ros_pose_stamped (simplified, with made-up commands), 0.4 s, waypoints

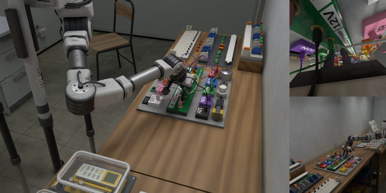R 667 116 55, 18 62 -77, -96 29 1, 22. Base. Camera 799 -908 677, -25 80 -55, 95 30 0
pose: {position: {x: 0.6674, y: 0.1157, z: 0.0548}, orientation: {x: -0.559, y: 0.756, z: 0.208, w: 0.271}}
gripper: {position: 0.0218}
base: {forward: 0.0000, left: 0.0000, turn_left: 0.000}

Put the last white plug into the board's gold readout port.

pose: {position: {x: 0.6649, y: 0.1054, z: 0.0627}, orientation: {x: -0.558, y: 0.756, z: 0.210, w: 0.271}}
gripper: {position: 0.0219}
